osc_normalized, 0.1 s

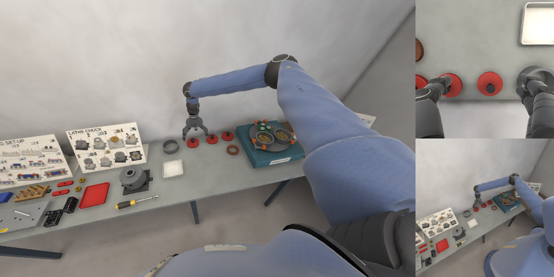R 845 -82 140, -1 0 -100, 6 100 0, 140, tips 0 -82 177, 15 81 178, -15 81 178. Base. Head -12 46. Camera 138 -22 857, 68 -14 -72, -21 -98 0

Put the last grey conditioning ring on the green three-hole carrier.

[0.035, 0.137, -0.035, 0.001, -0.004, 0.049, -0.84, 0.000, 0.000, 0.000, 0.000, 0.000, 0.000, 0.000, 0.000, 0.000, 0.000, 0.000, 0.000, 0.000, 0.000]
